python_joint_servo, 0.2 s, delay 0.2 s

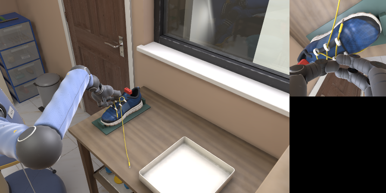R joints 138 58 -119 134 -51 5 1, 661 -180 134, 44 40 -80, -89 28 -35, 0, tips 0 -8 158, 15 6 160, -15 5 159. Torso joints 399. Base. Camera 374 -1256 961, 33 74 -59, 91 -42 -2
arm.servo_j([2.404, 1.019, -2.081, 2.334, -0.897, 0.092, 0.017])
arm.gripper.move(0.000)
arm.move_thumb(0.000, -0.008, 0.158)
arm.move_index(0.015, 0.006, 0.160)
arm.move_middle(-0.015, 0.005, 0.159)
torso.move(0.399)
base.move(0.000, 0.000, 0.000)

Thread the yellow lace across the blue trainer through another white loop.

arm.servo_j([2.391, 1.034, -2.088, 2.335, -0.896, 0.081, -0.004])
arm.move_thumb(0.000, -0.002, 0.154)
arm.move_index(0.015, 0.001, 0.157)
arm.move_middle(-0.015, 0.000, 0.156)
